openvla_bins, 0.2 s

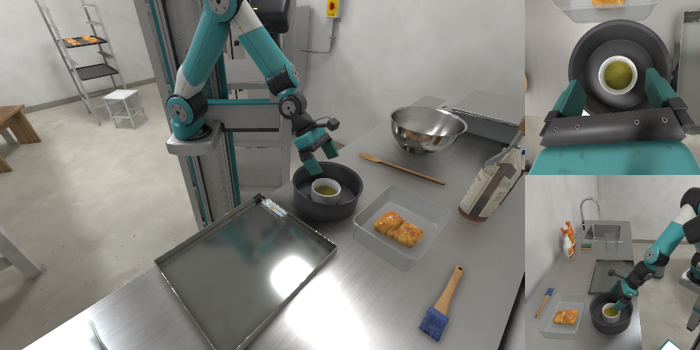R 182 -39 750, 51 85 16, -62 49 -61, 94. Camera 563, -4 -80 -61

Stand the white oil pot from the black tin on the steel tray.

128 130 129 129 127 128 255
